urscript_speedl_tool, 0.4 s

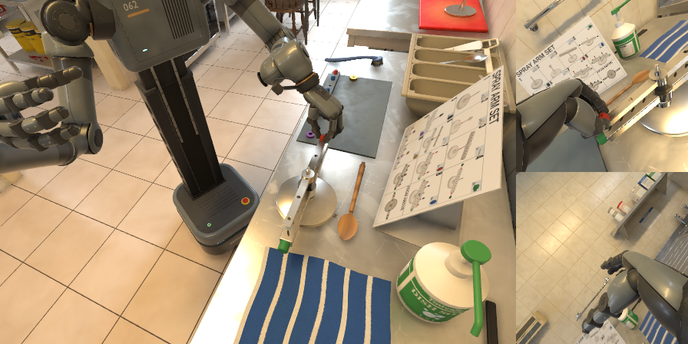R -270 179 311, 94 -12 32, 30 -18 -94, 96, tips 17 -13 122, 29 106 123, 6 107 125, -18 107 121. L 133 537 572, -1 99 -12, -85 6 53, 7, tips 17 -35 123, 25 -59 125, 6 -57 122, -14 -43 56. Base. Camera 1529, -7 76 64, 100 9 0

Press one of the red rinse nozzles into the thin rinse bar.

speedl(in_tool([0.000, 0.000, 0.000, 0.00, 0.00, 0.00]), a=5) # right
rq_move(0) # right
set_thumb([0.000, 0.000, 0.000]) # right
set_index([0.000, 0.000, 0.000]) # right
set_middle([0.000, 0.000, 0.000]) # right
set_ring([0.000, 0.000, 0.000]) # right
speedl(in_tool([0.001, -0.001, 0.007, 0.01, -0.01, 0.00]), a=5) # left
rq_move(255) # left
set_thumb([0.000, 0.000, 0.000]) # left
set_index([0.000, 0.000, 0.000]) # left
set_middle([0.000, 0.000, 0.000]) # left
set_ring([0.000, 0.000, 0.000]) # left
set_base([0.000, 0.000, 0.000])
